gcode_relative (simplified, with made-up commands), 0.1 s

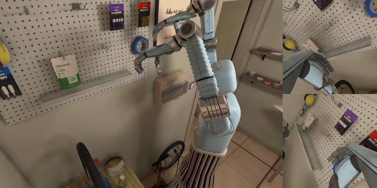R 363 -49 1081, 0 0 -100, 100 0 0, 108, tips 16 23 126, 25 155 127, 7 155 127, -11 156 122, -28 156 103. L 413 161 988, -3 3 -100, -100 7 3, 73, tips 16 -43 128, 25 -132 127, 6 -132 127, -11 -133 122, -28 -135 106. Camera 290 838 1327, 20 -80 -57, -97 -24 0

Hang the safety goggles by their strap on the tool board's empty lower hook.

T2 G91 G1 X14.3 Y-2.8 Z-19.1 A-0.2 B0.1 C-0.5 S70.3
T2 M100 (thumb) 0.0 1.7 -0.1
